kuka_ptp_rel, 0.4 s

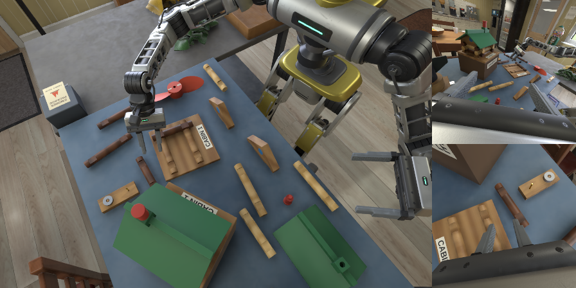R joints 60 40 -59 82 -106 66 -26, 580 -168 70, 35 40 -85, 84 -53 10, 38. L joints -8 33 51 123 112 -90 138, 335 320 242, 57 -79 -23, -82 -58 -1, 110. Torso joints 358. Base. Camera 673 261 771, -31 -37 -88, -72 69 -4

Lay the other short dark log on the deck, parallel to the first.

R: PTP_REL {A1 6.41, A2 -11.56, A3 0.91, A4 -26.43, A5 10.85, A6 5.38, A7 -35.03}
L: PTP_REL {A1 -0.02, A2 -0.01, A3 0.05, A4 0.09, A5 0.02, A6 0.00, A7 0.05}
